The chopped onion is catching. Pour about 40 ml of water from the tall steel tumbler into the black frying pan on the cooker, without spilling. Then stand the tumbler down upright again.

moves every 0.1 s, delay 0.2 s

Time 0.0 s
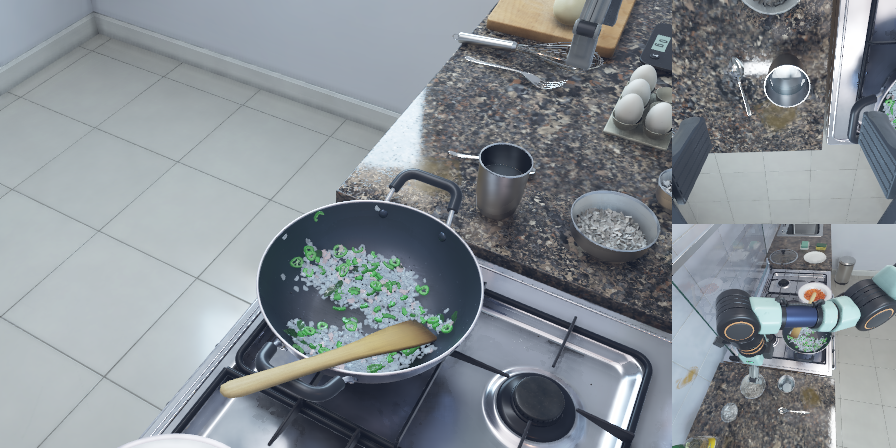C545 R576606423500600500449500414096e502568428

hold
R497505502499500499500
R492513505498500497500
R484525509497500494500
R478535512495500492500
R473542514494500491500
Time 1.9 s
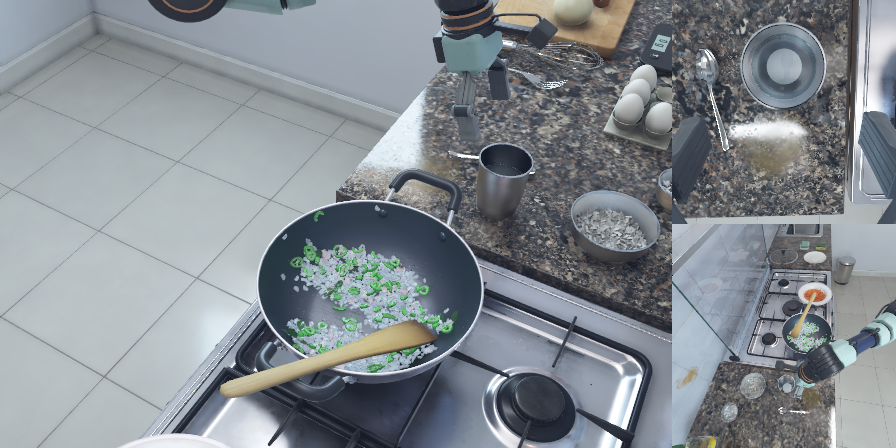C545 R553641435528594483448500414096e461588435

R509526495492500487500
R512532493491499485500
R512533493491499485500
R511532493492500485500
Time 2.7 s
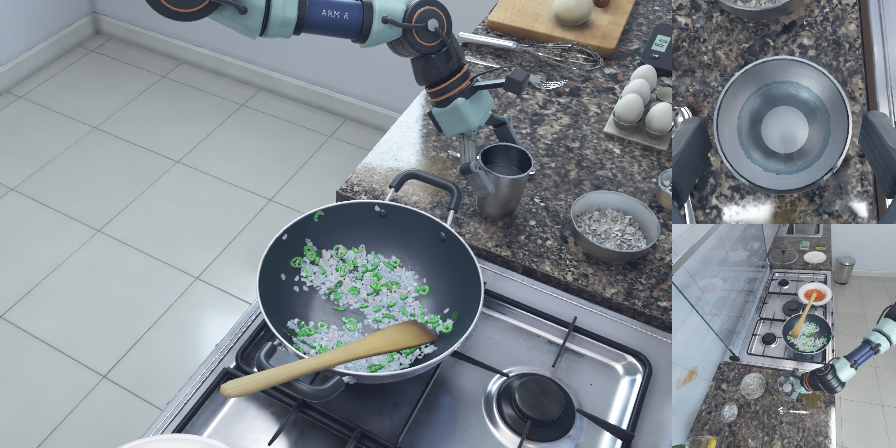C545 R561662430556576466449500414096e460588436

R501503500
hold
R500500500501500500460
R500500500501500500460
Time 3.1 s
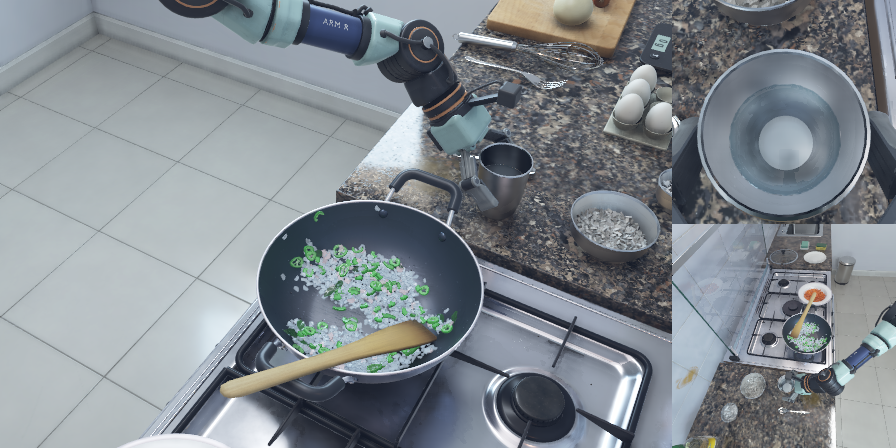C545 R563667430561571464449500414096e462587437

R500500500500500500460
R500500500500500500460
R500500500500500500460
R500500500500500500490
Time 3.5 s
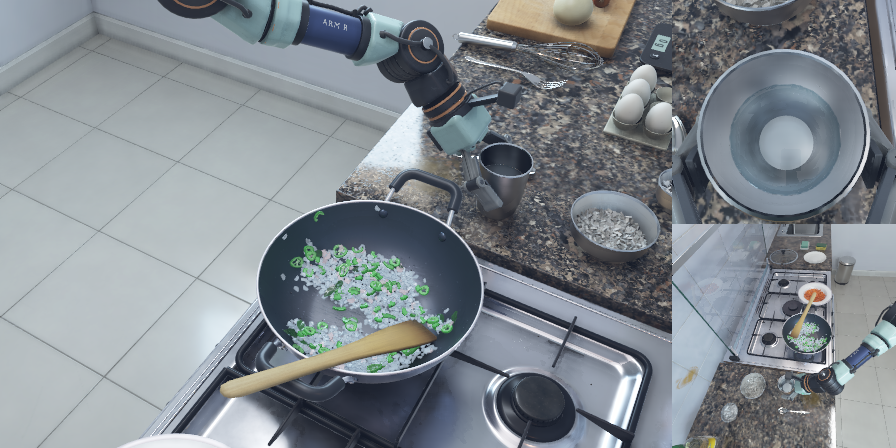C545 R563667430561571465449500414074e462587437

R501500500500500500490
R501500500500500500490
hold
R500500500
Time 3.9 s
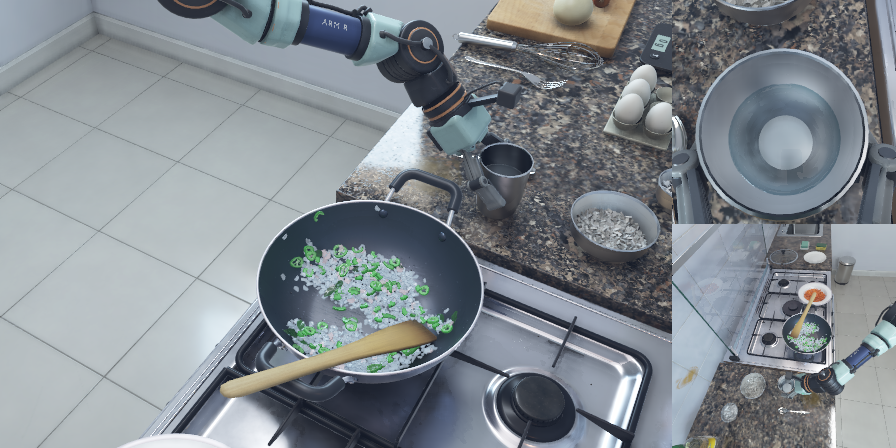C545 R563667430561571465449500414068e462587437

hold
hold
hold
R500490500
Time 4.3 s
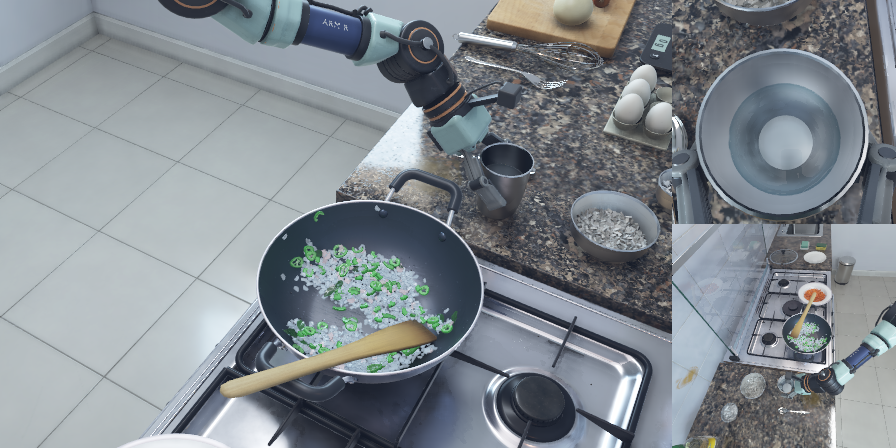C545 R563667430561571465449500414068e462587437

R499479499
R498466498
R496457496
R491452493500501500500
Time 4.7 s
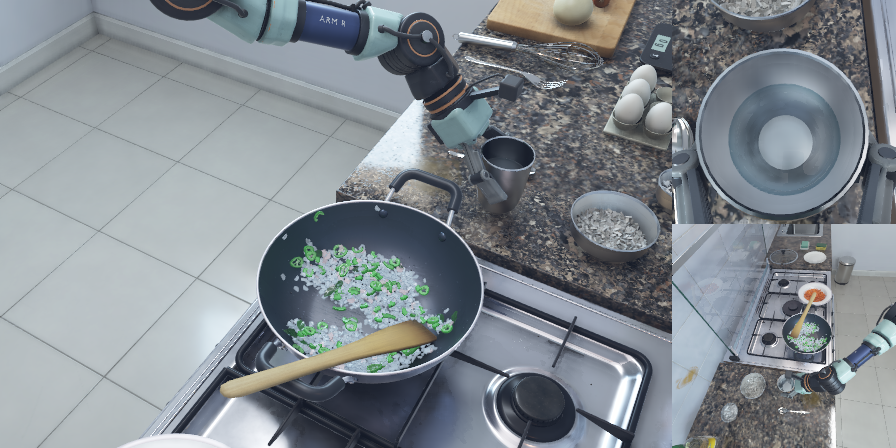C545 R563662430561571465450500414068e460588436

R486453488501501500500
R479458482502500500500
R473464477502500500500
R466476472502501501500
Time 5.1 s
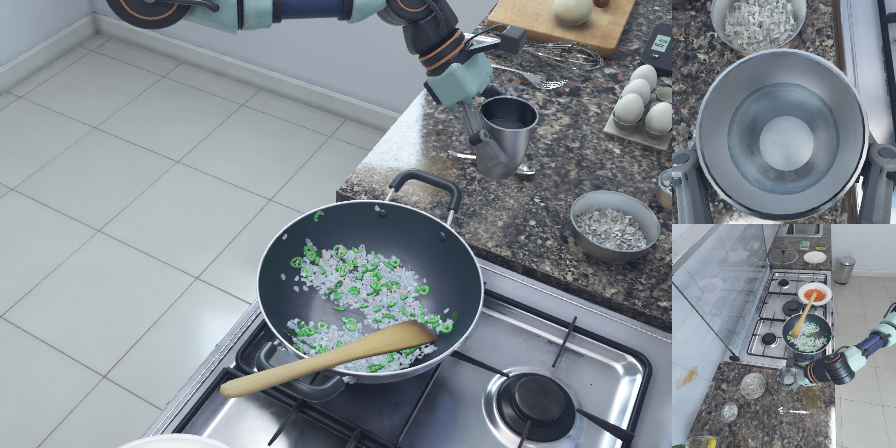C545 R558643427560572466449501414068e449589433

R463487469503501501500
R460495468504501501500
R459499468506501501500
R458503467508501502500
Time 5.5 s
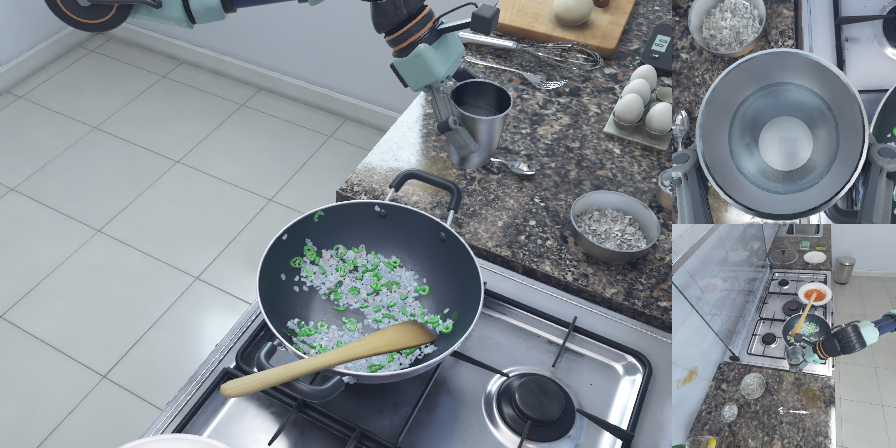C545 R544632416559575470450505414068e433589432

R460506468510501503500
R462508470513501504500
R463508472516501505500
R468509476516500505500
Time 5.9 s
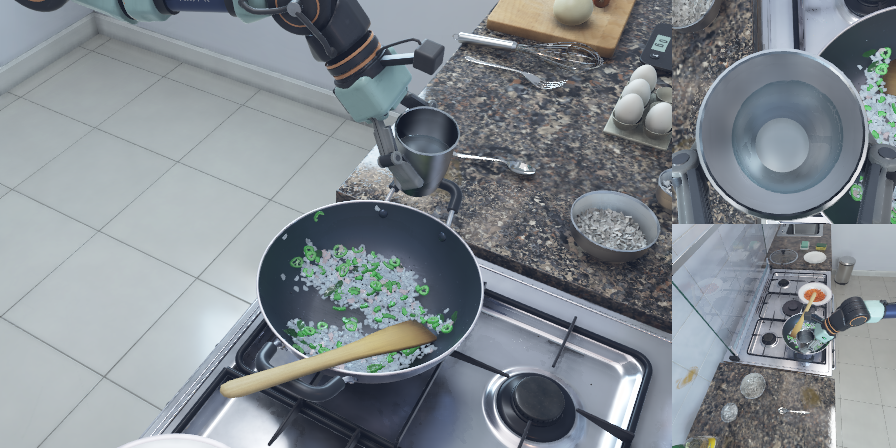C545 R527633403557579479449514415068e421586441

R475509480515500504500
R482507486512500504500
R488505491508500503500
R495503496504500502500
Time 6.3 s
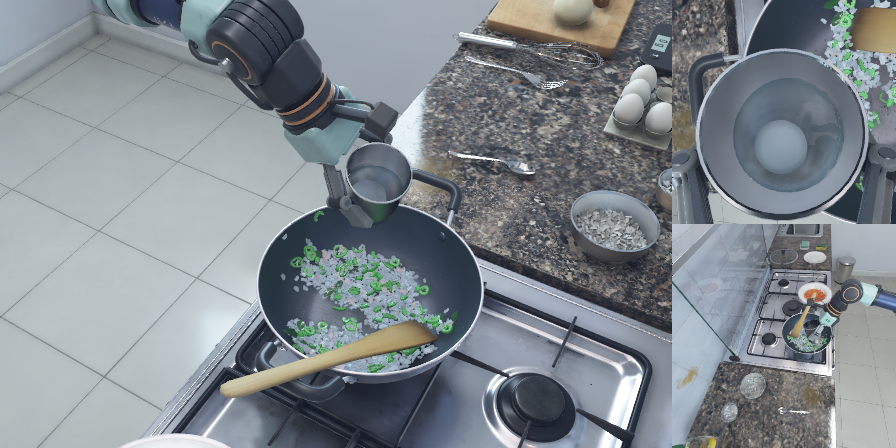C545 R513636393553585498448531420068e429587448

hold
hold
hold
hold
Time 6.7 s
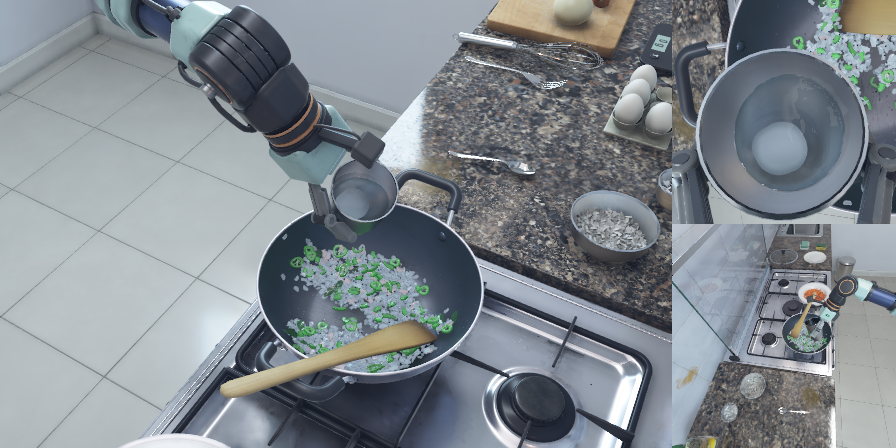C545 R510638390551586505447536423068e432587447

hold
hold
hold
hold
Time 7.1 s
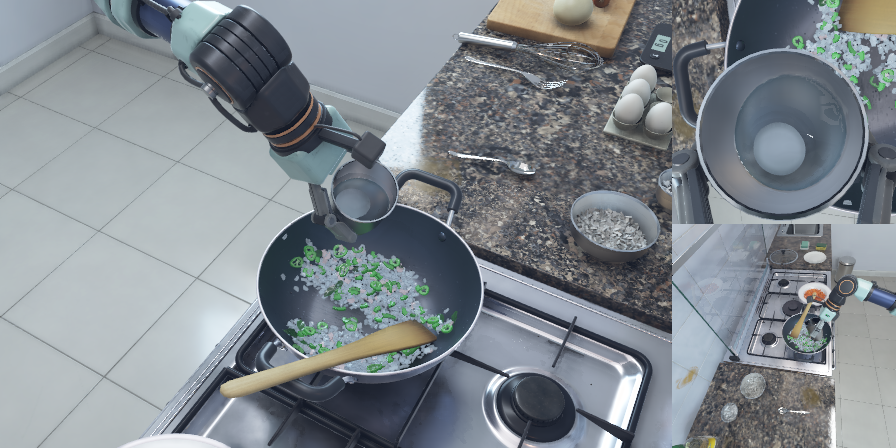C545 R510638390551586505447536423068e432587447

hold
hold
hold
hold
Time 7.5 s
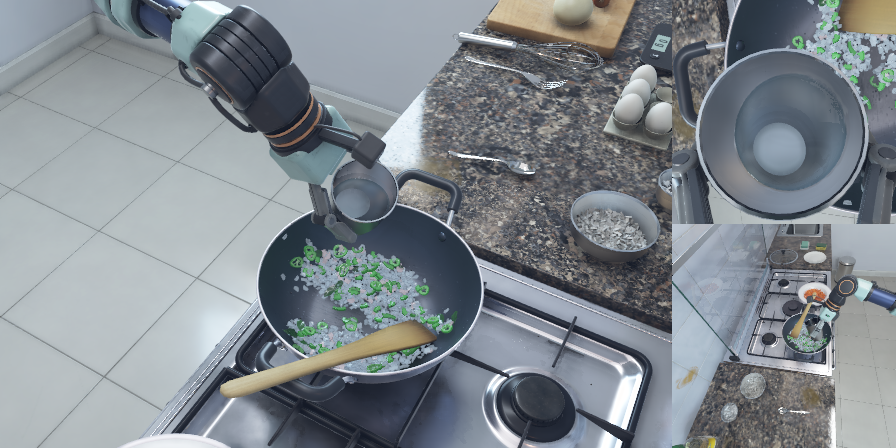C545 R510638390551586505447536423068e432587447

R500501500503500501500
R499502501506500502500
R499504501509500503500
R500506501511500503500
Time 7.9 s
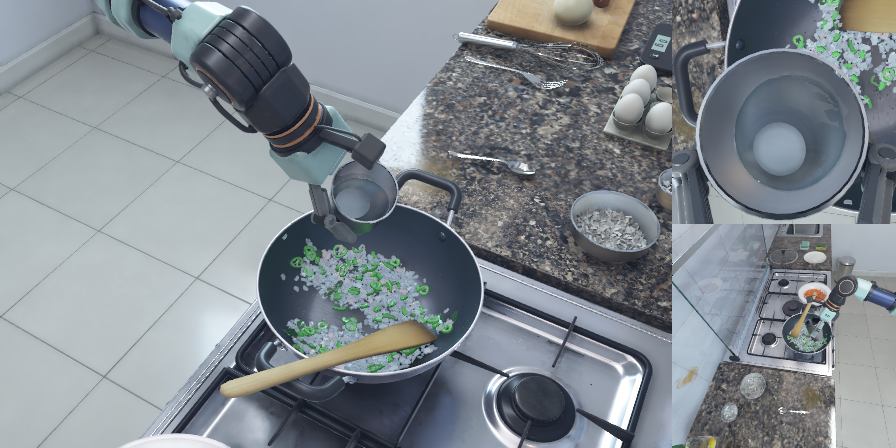C545 R510638390550586507447537424068e433588446

R500506501512500504500
R499505501512500504500
R500504501513500504500
R500503501512500503500
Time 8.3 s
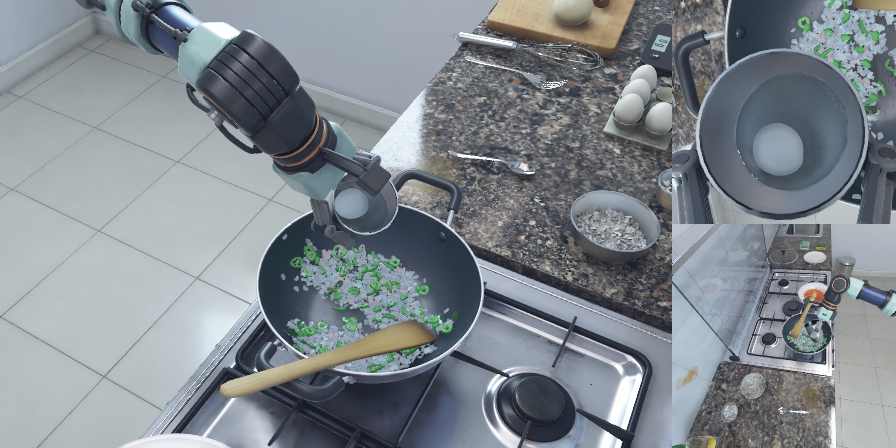C545 R510640391547586518445544429068e437589441

R500502500511500503500
R499502500510500503500
R500501499509500502500
R500501500508500502500
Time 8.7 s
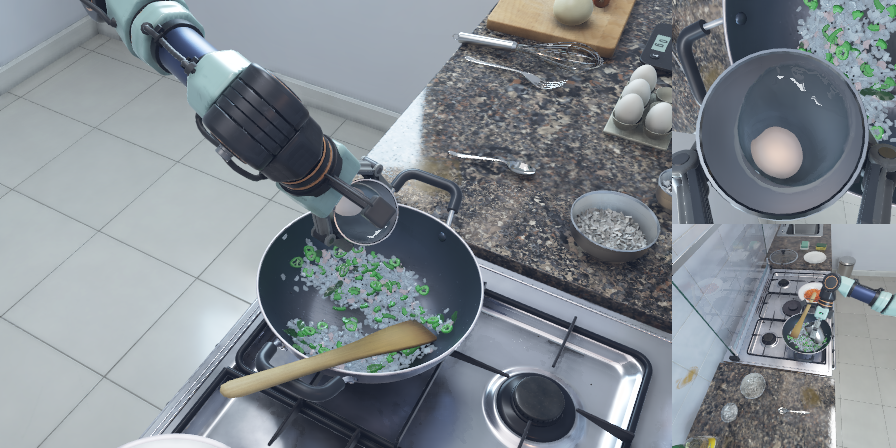C545 R509642391543584533443554438068e442589435

R500500500506500502500
R500500500504500501500
R500500500502500501500
hold
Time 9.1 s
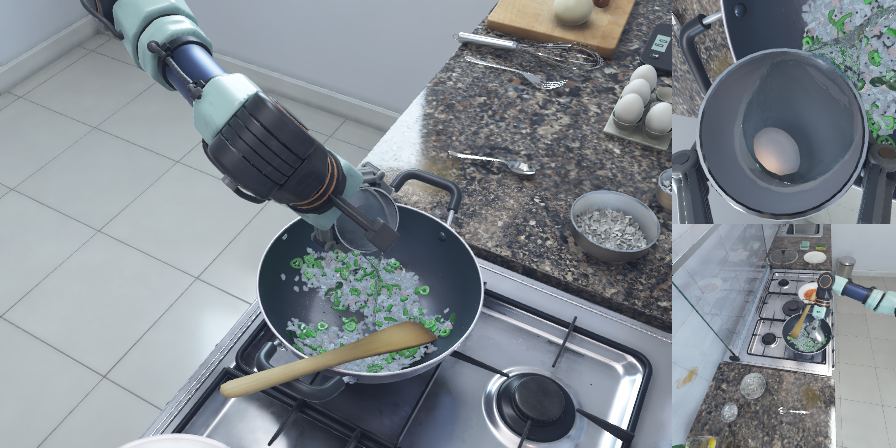C545 R509643391540580545441560446068e446589430

hold
hold
hold
hold
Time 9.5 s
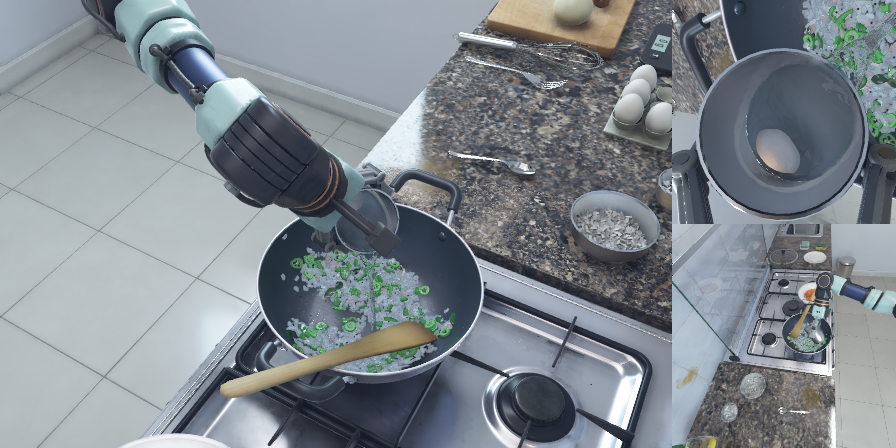C545 R509643391539580546440560447068e446589429

hold
hold
R500499500497500499500
R500498500492500498500
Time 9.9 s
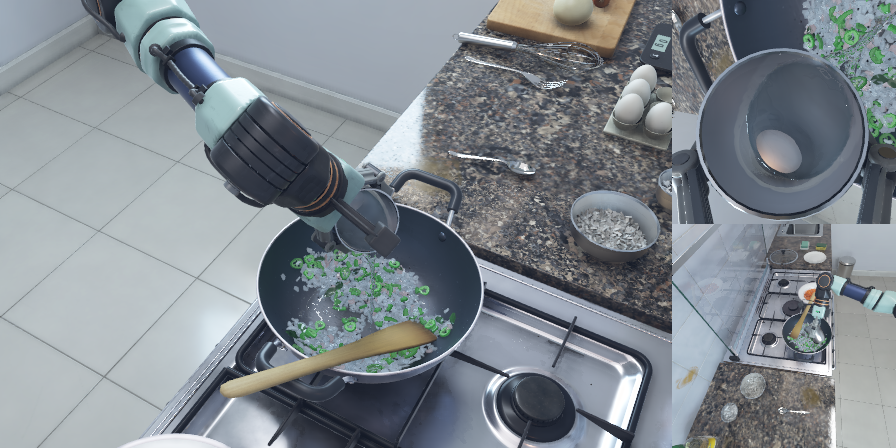C545 R509643391539580546440560447068e446589429

R500497500488500497500
R500496499486500496500
R500495499484500495500
R500495499484500495500
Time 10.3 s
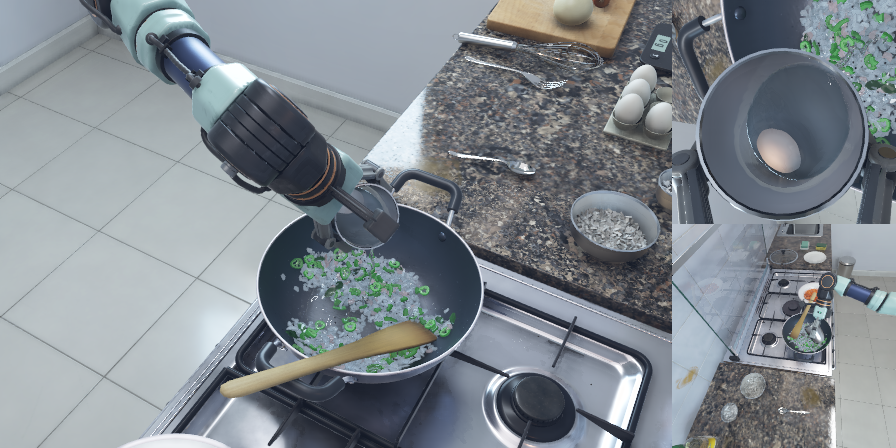C545 R509643391541583538442556441068e443589433

R500494499484500496500
R501492498483500496500
R501492498485500496500
R501494497488500496500
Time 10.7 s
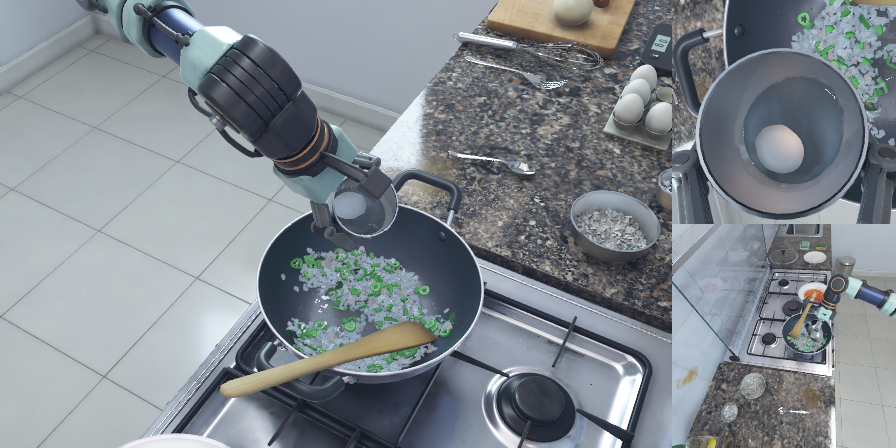C545 R509640391547587517445544429068e437589442

R500496498
R500498500498500499500
hold
R500500500
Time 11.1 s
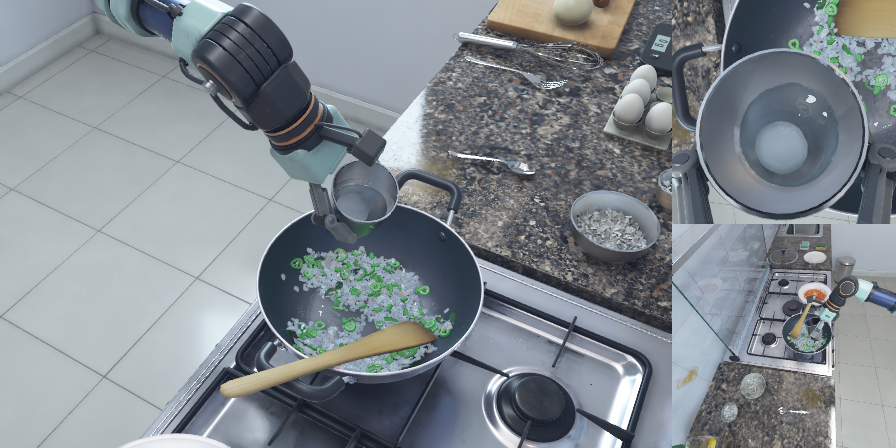C545 R510638390551586502447533422068e432587447

hold
hold
hold
hold
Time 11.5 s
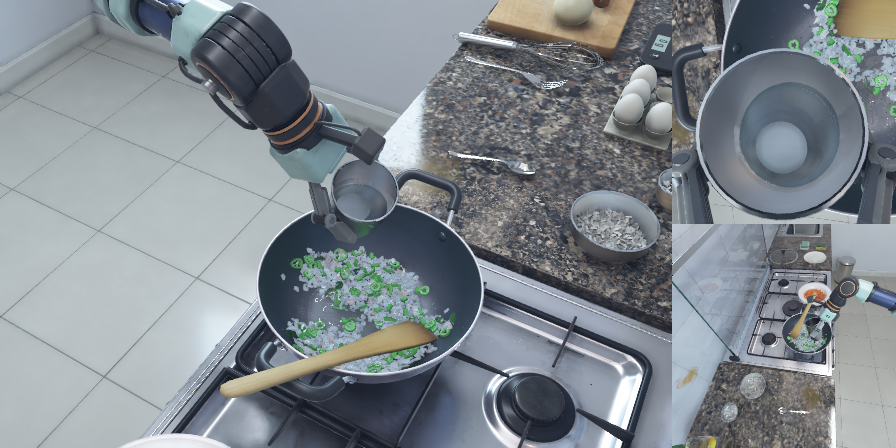C545 R510638390551586502447533422068e431587448

hold
hold
hold
hold
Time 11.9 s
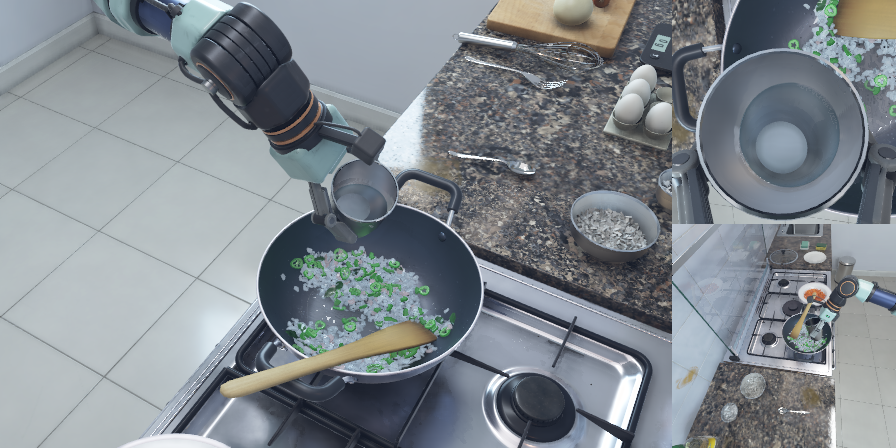C545 R510638390551586502447533422068e431587448

R504497503497500499500
R510495508493500498500
R519492515489500497500
R527490520486500496500
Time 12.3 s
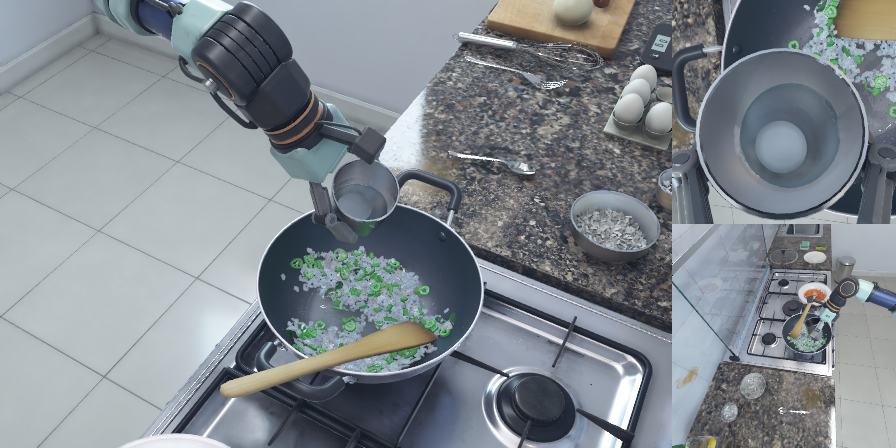C545 R510638390551586501447533422068e431587448

R535489526485500496500
R539490530487500495500
R540492531489499495500
R541495532491499496500
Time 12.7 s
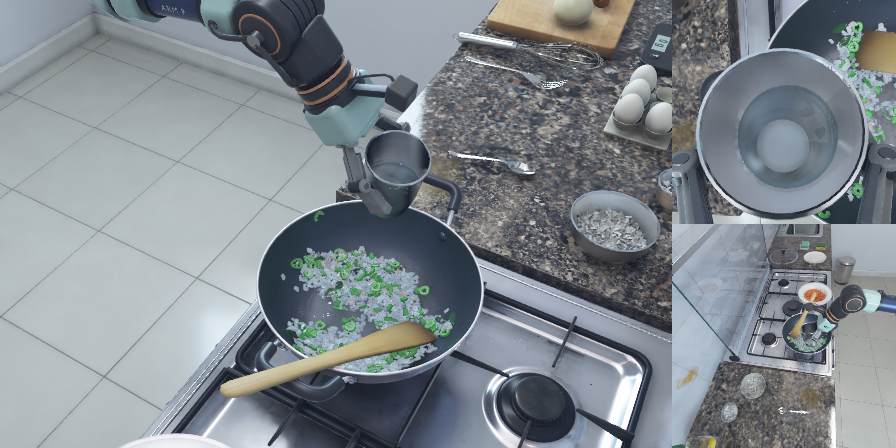C545 R522634398554582483448517417068e423586444

R542497532493499497500
R541500532495499498500
R539506531496500499500
R539514531496500499500
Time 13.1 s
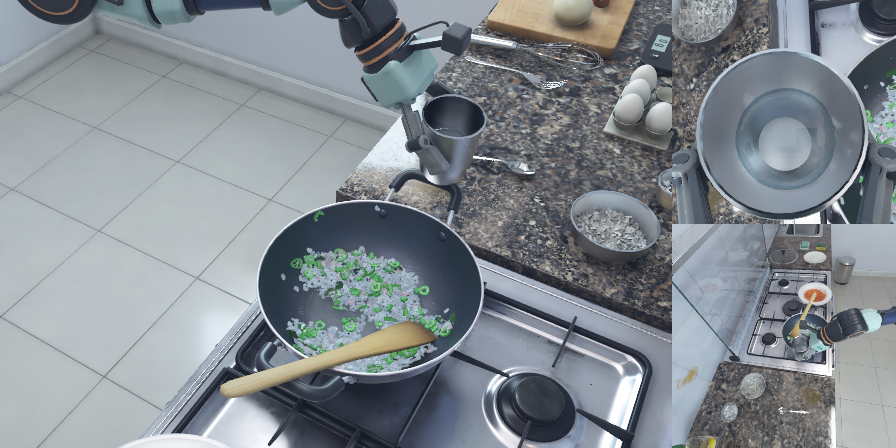C545 R539632411558576472449508415068e429588434

R533525527496499499500
R526534521497499499500
R519541516498499499500
R513541511
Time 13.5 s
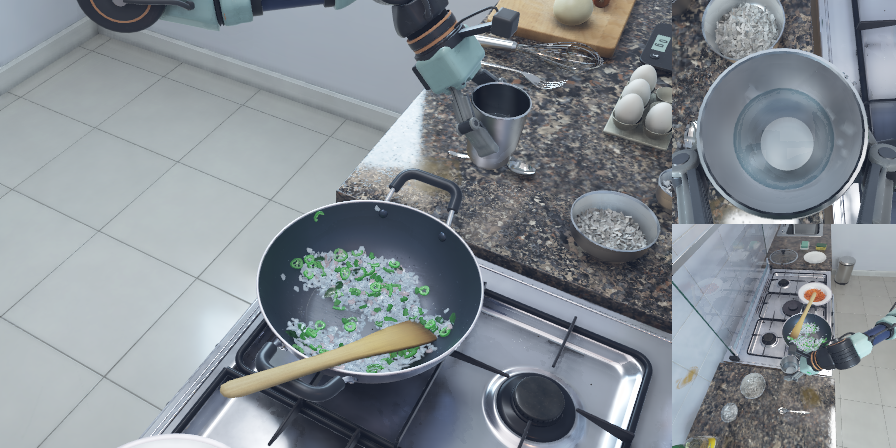C545 R556638424560573466449502414068e445589433

R507538506500500500500
R504534503
R501529502
R499522501500500501500
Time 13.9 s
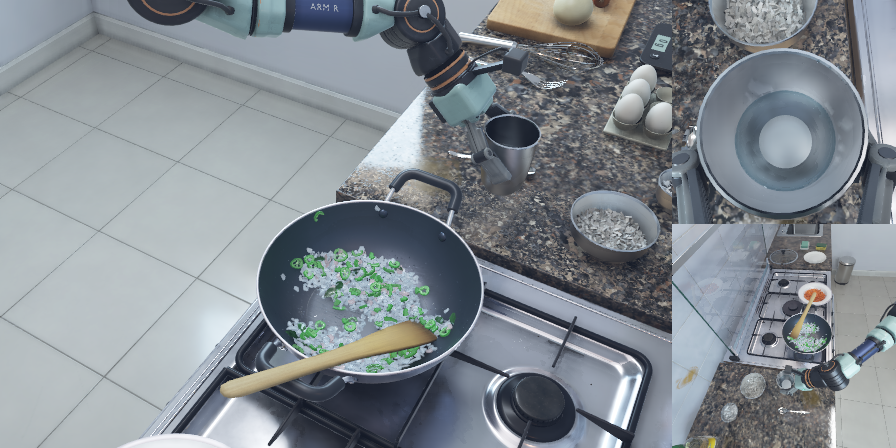C545 R562653429561571465449501414068e456588435

R499516500
R500511499
R500505499
hold
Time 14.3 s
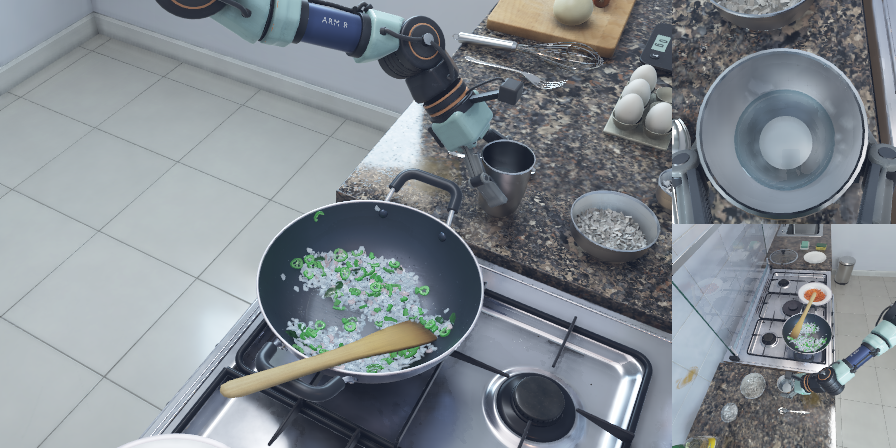C545 R563666430561571464449500414068e462587437

hold
hold
hold
hold
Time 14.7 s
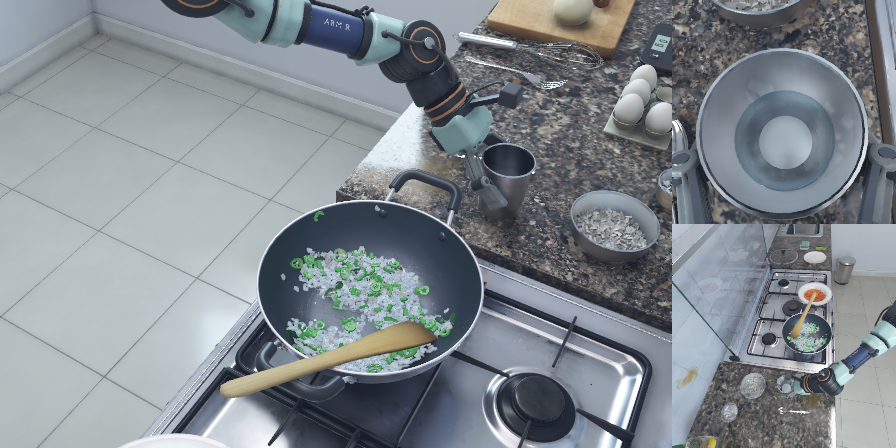C545 R563666430561571464449501414068e463587437

R500500500500500500500
hold
hold
hold
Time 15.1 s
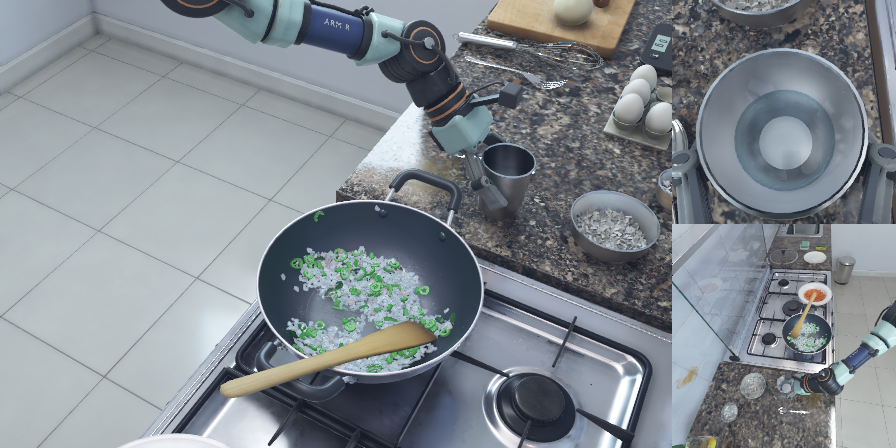C545 R563666430561571464449501414068e463587437

R500500500500500500528
hold
hold
hold
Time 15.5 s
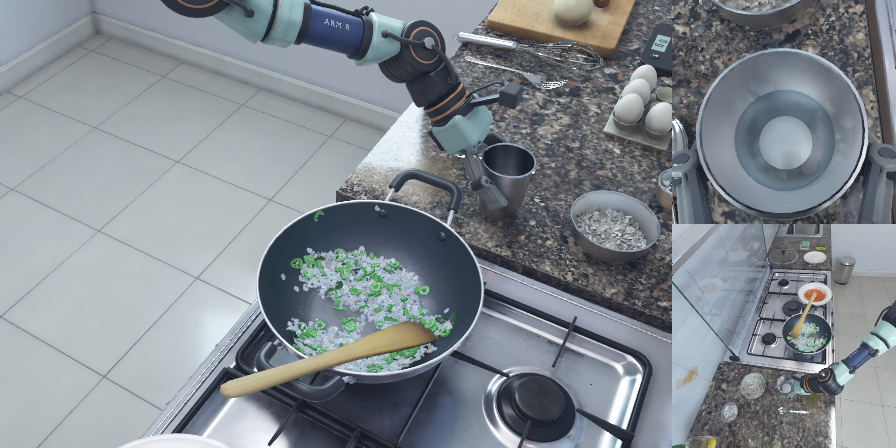C545 R563666430561571464449500414068e463587437

hold
hold
R498498500501500501500
R495493502502500504500
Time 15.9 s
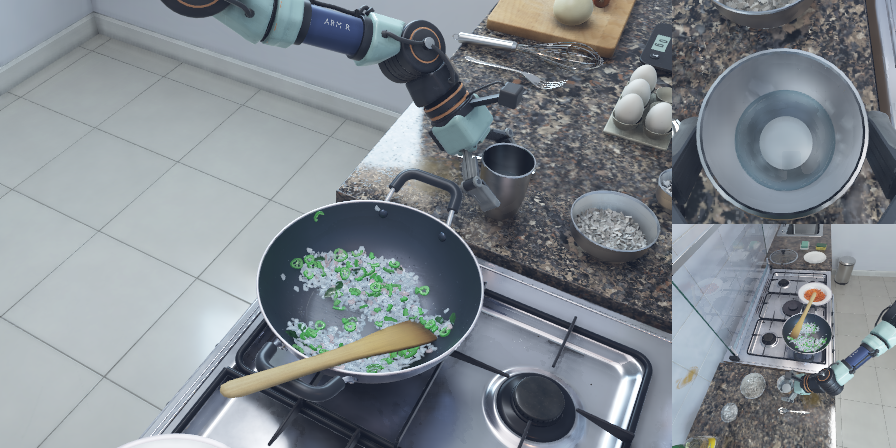C545 R563666430561571464449501414096e463587437

R492485504503500507500
R489475506505500510500
R485467508507500512500
R484463509508500514500
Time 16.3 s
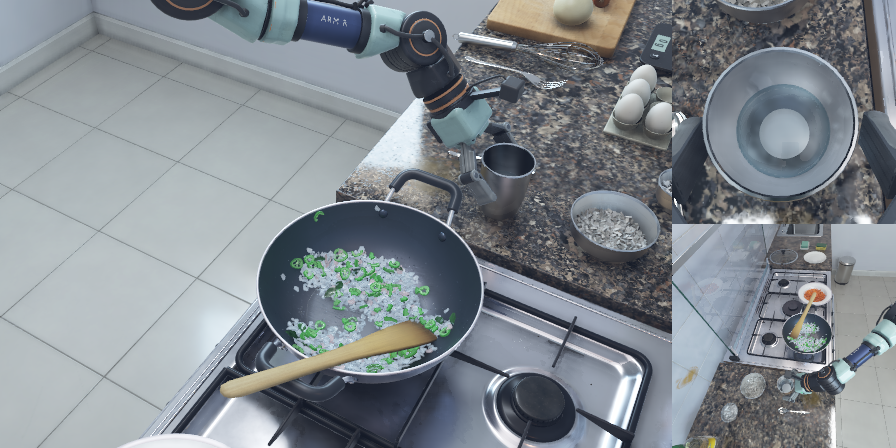C545 R562664430558574466449500414096e460588436

R483462510509500515500
R485464509508500514500
R486468508506500513500
R490476506505501510500
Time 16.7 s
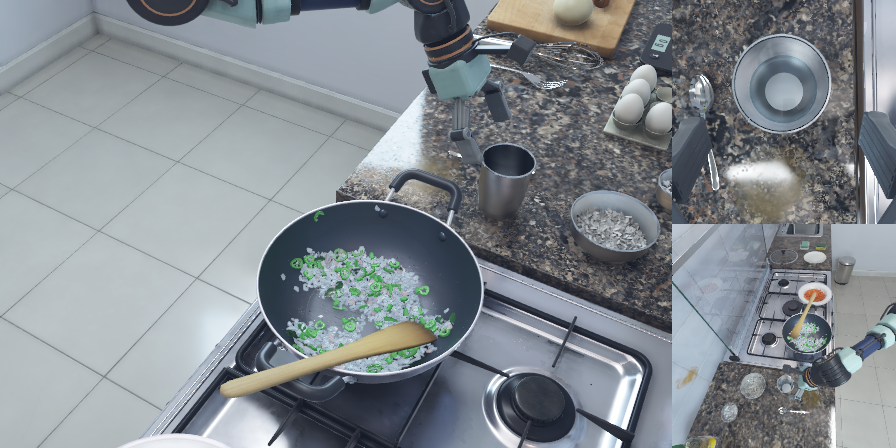C545 R554648435542588476449501414096e455589435

R493485503503501507500
R497493501
hold
hold
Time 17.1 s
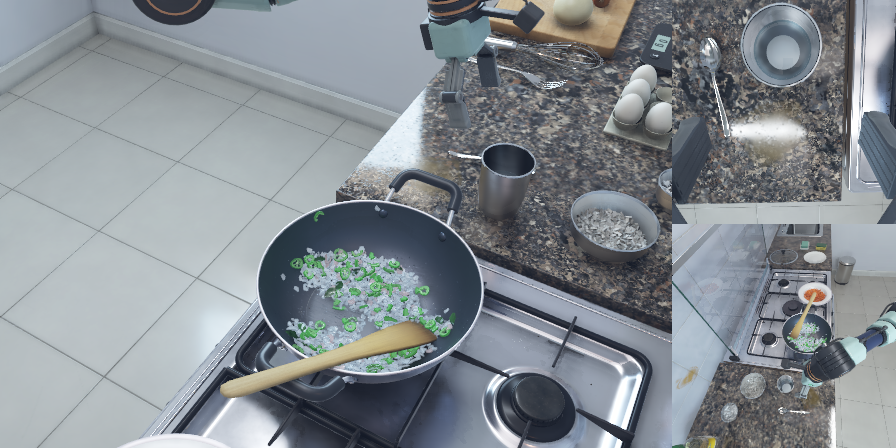C545 R550637437529594483449500414096e457588435

hold
hold
hold
hold
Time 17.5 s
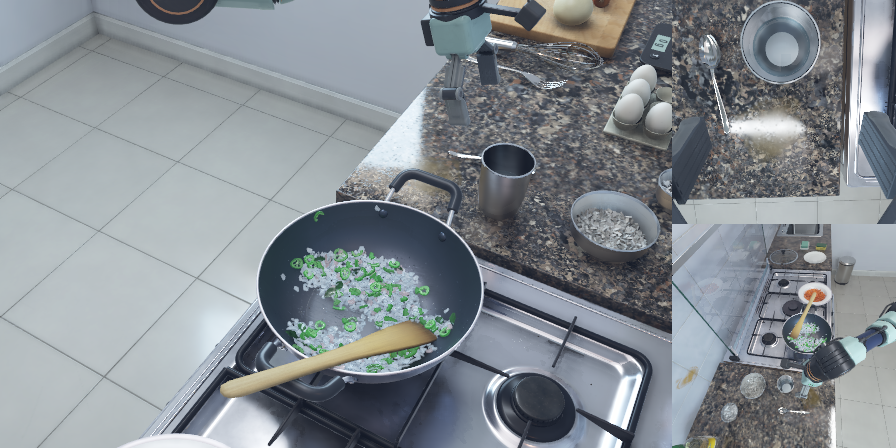C545 R549637437528594483449500414096e458588435

hold
hold
hold
hold
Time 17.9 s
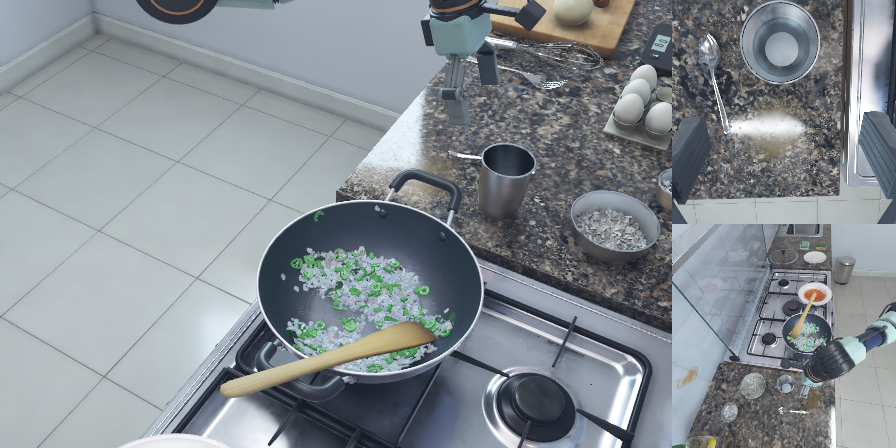C545 R549637437528595483449500414096e458588435

hold
hold
hold
hold
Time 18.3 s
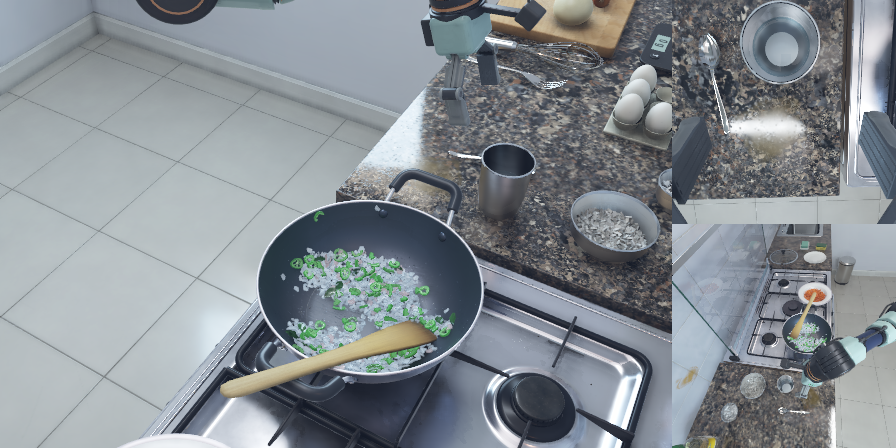C545 R549637437528594483449500414096e458588435

hold
hold
hold
hold
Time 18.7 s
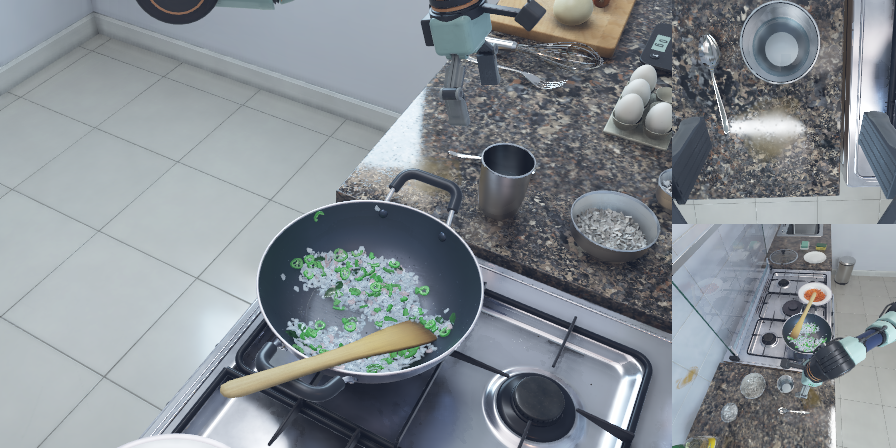C545 R549637437528595483449500414096e458588435

hold
hold
hold
hold
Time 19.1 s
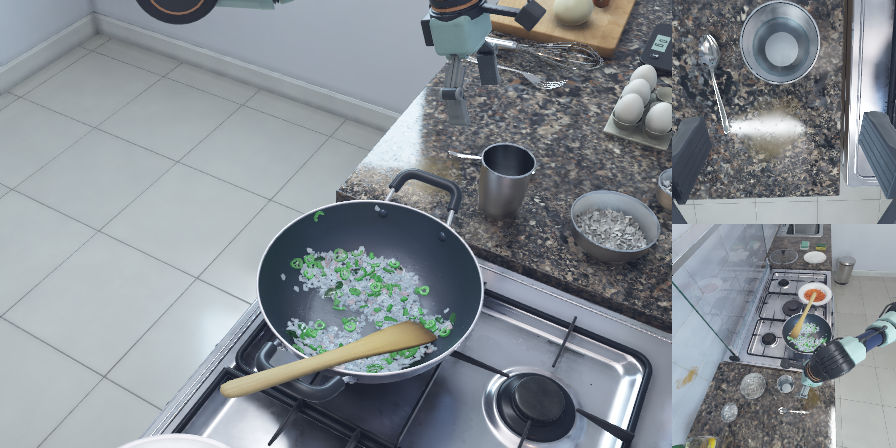C545 R549637437528594483449500414096e458588435

hold
hold
hold
hold
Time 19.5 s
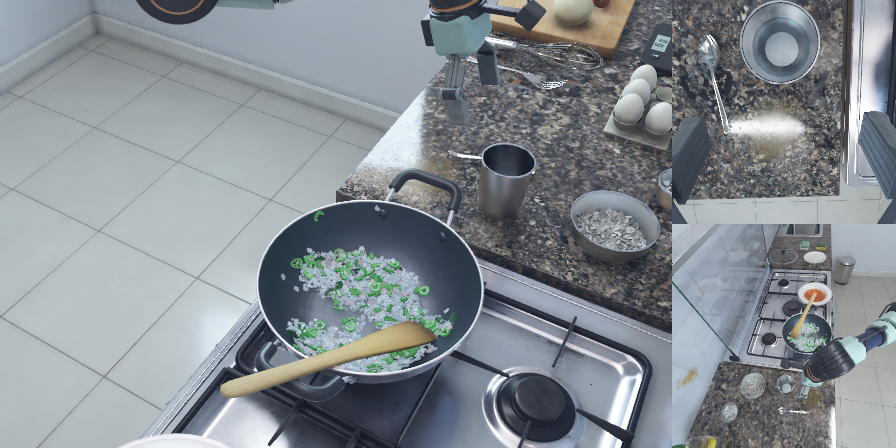C545 R549637437528594483449500414096e458588435

hold
hold
hold
hold
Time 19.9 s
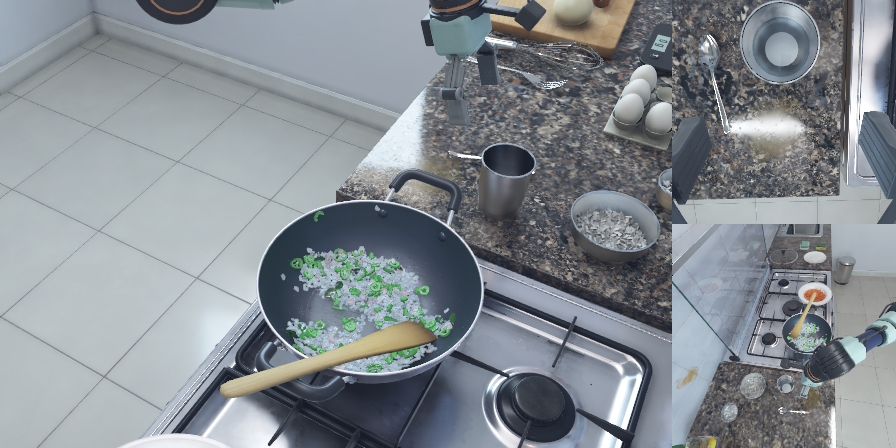C545 R549637437528594483449500414096e458588435

hold
hold
hold
hold
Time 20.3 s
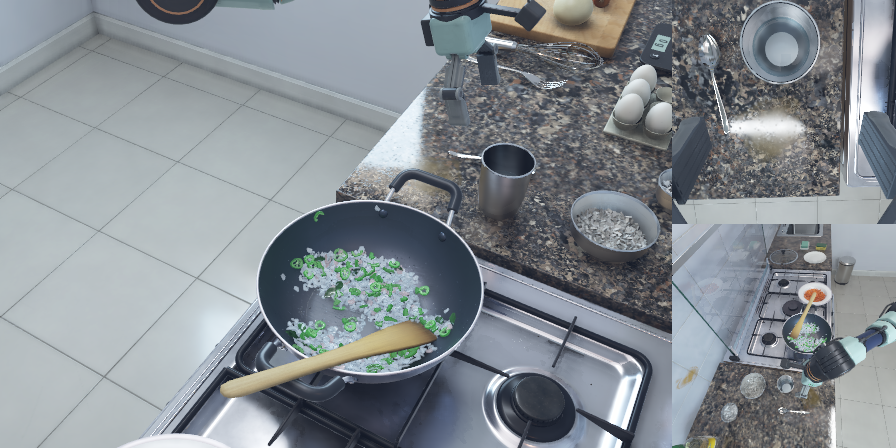C545 R549637437528594483449500414096e458588435

hold
hold
hold
hold
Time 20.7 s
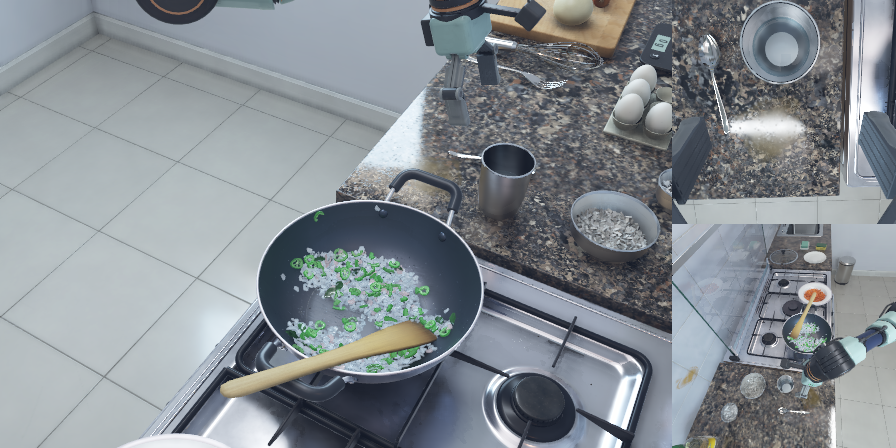C545 R549637437528594483449500414096e458588435

hold
hold
hold
hold
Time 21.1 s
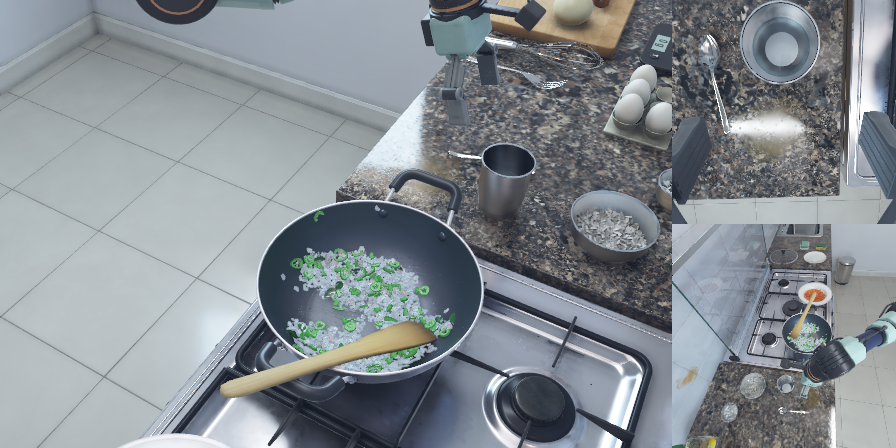C545 R549637437528594483449500414096e458588435

hold
hold
hold
hold
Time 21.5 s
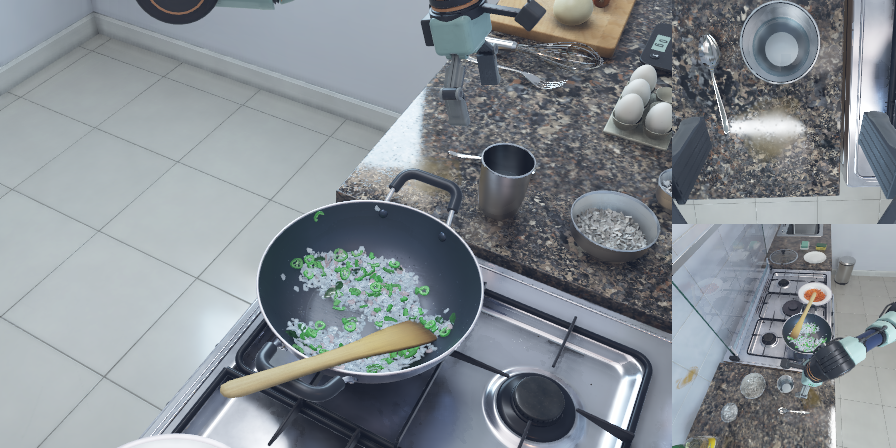C545 R549637437528594483449500414096e458588435

hold
hold
hold
hold
